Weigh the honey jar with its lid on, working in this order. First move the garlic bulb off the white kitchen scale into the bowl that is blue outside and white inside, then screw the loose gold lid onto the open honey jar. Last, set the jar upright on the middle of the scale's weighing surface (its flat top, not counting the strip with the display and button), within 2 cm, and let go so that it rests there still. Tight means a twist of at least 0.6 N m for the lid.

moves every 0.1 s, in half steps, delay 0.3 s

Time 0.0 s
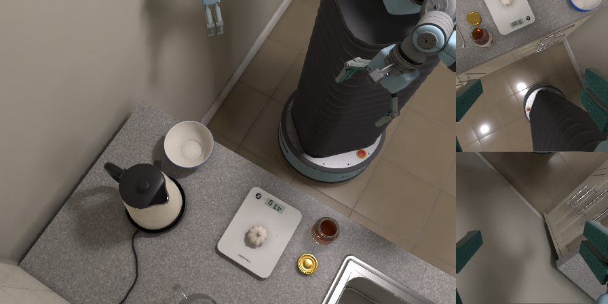C570 R482763451500600500524500403120e534725476 L572725362465592484445493583120e642686340

hold
L496498498500500502500
L477492488499502508500
L447484469498504518500
L416474448495504531500
L394470425492502539500e451582475
L383474400490496541500e437600478
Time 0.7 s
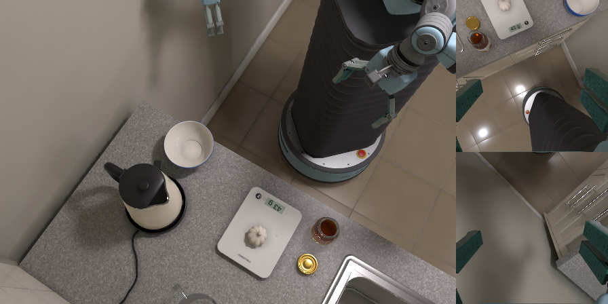C570 R482763451500600500524500403120e534725476 L566723359459590485446490584120e640689338

L383490379488488539500e424610488
L392516370483480532500e418616501
L406548371482474520500e415614517
L425582381483472506500e419608531
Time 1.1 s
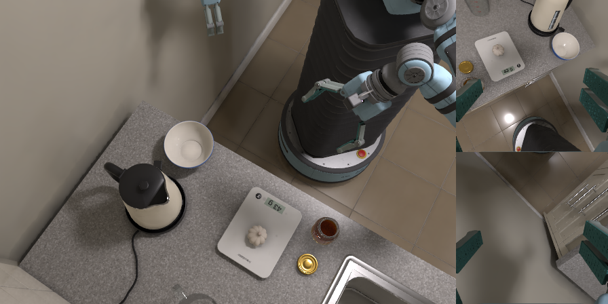C570 R482763451500600500524500403120e534725476 L543719338437575481449479584120e627710334

L446610403483472494500
L463624433484476484500
L478618462488482479500
L488600483490488479500
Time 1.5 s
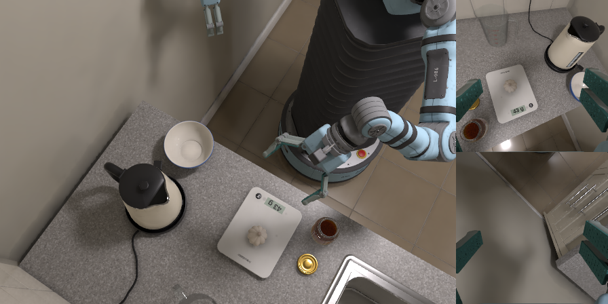C570 R482763451500600500524500403120e534725476 L526736313439570464437484576120e608733340

L496568496492492483500
L500536502
L502512502498498496500
hold
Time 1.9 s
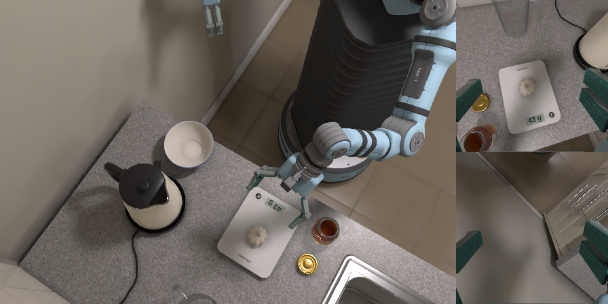C570 R482763451500600500524500403120e534725476 L522758307453576455430498571120e598744349

hold
hold
R500502502 L498502502
R500512502e500512500 L500512502e500512500
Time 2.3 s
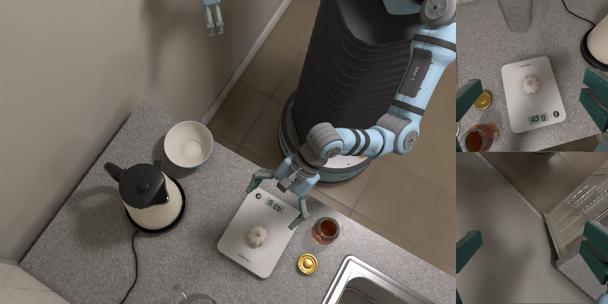C570 R482763451500600500524500403120e534725476 L522759307455576454429500570120e598745350

R500526500e500526500 L500526502e502528500
R500540500e500540500 L500540500e502542500
R500550500e500548500 L500550500e502548500
R500550500e502550500 L500550500e502548502
R500546500e500546500 L500546500e502546500
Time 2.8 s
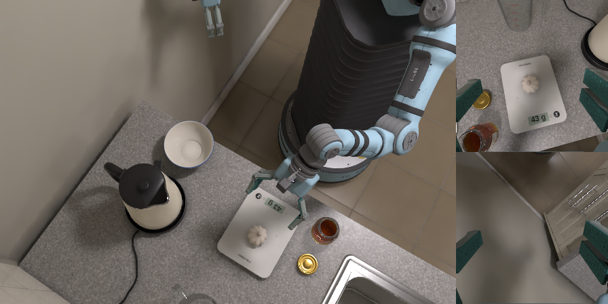C570 R482768451500600500524500403120e534730476 L522763308455576454429500570120e598751350

R500540500e500544500 L500540500e500544500
R500542502e500544500 L500542500e500544500
R500542502e500542500 L500540502e500542500
R500542500e500542500 L500542502e502542500
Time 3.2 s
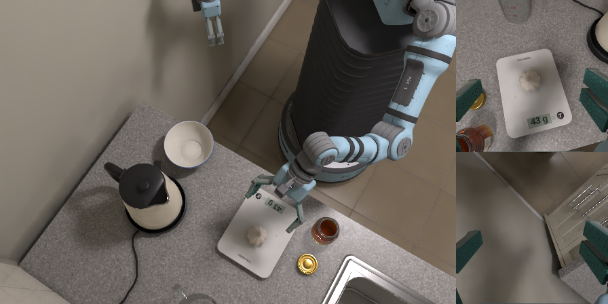C570 R482779451500600500524500403120e534740476 L522775307455576454429500570120e598761350

R500540500e500542500 L500540500e500542500
R500538500e500540500 L500538500e500540500
R500532500e500538500 L500532500e498538498
R502520500e498526500 L500518500e498528498
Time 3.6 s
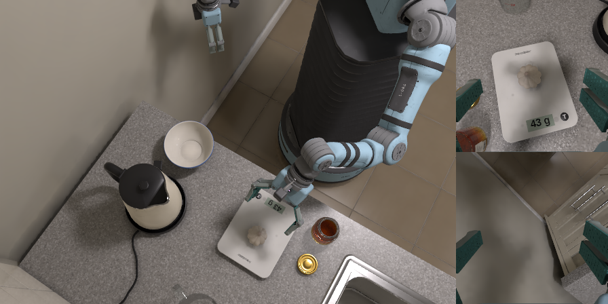C570 R482788451500600500524500403120e534749476 L522784308455576454429500570120e598770351

hold
R500500502
R500500502
hold
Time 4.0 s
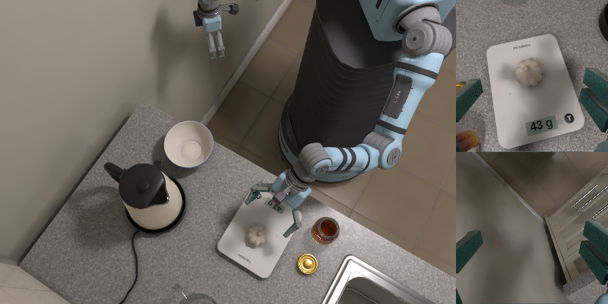C570 R482794451500600500524500403120e534755476 L522789307454576454429500570120e598776350

hold
L498510496500500500462
L495520492
L492530485
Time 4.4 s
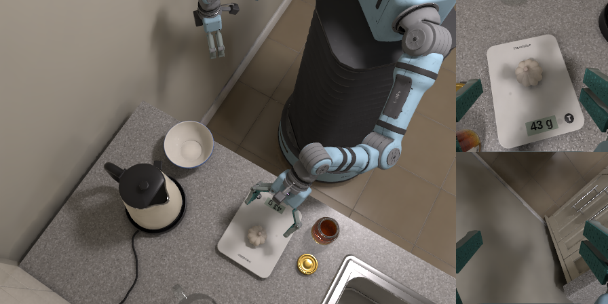C570 R482793451500600500524500403120e534755476 L522789307455576454429500570120e598775350

L488540479
L486546477
L486546477
L488538483
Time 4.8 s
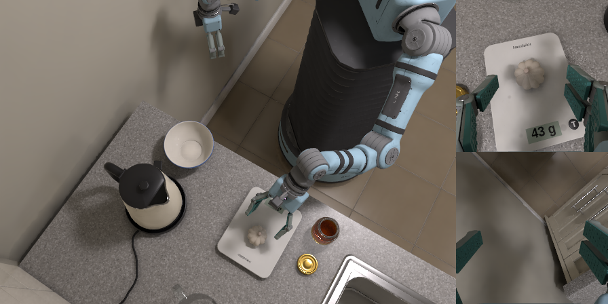C570 R482793451500600500524500403120e534755476 L520795304455577454429500570082e596777352

L491526489
L493516493
L496510496
L500504498
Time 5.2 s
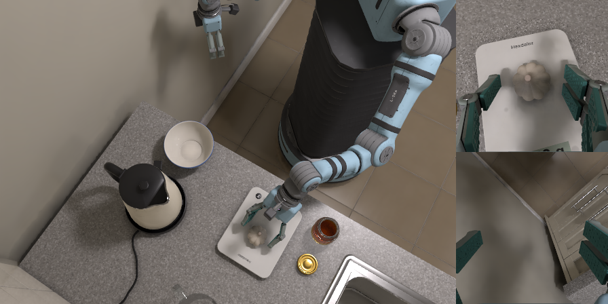C570 R482793451500600500524500403120e534755476 L517804300455577454429500570082e594778354

hold
hold
hold
L500500500500500500464
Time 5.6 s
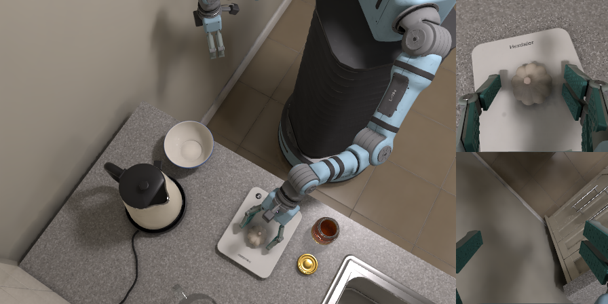C570 R482793451500600500524500403120e534755476 L517805300455576454429500570082e594778354

hold
hold
hold
hold
hold
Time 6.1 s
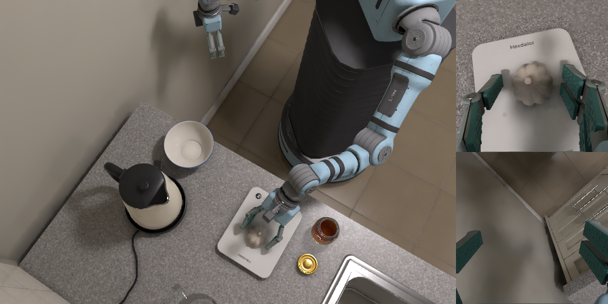C570 R482793451500600500524500403120e534755476 L517805300455576454429500570062e593778354

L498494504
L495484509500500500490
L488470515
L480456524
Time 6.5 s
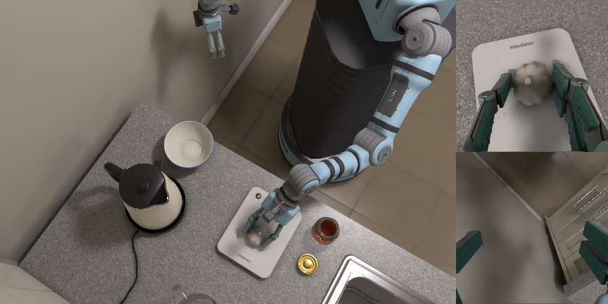C570 R482793451500600500524500403120e534755476 L517805300455576454429500570054e593778354

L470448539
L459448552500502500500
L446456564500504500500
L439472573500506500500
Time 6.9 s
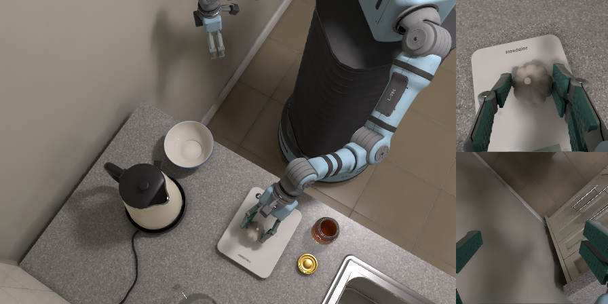C570 R482793451500600500524500403120e534755476 L514798304455576454429500570055e588776356

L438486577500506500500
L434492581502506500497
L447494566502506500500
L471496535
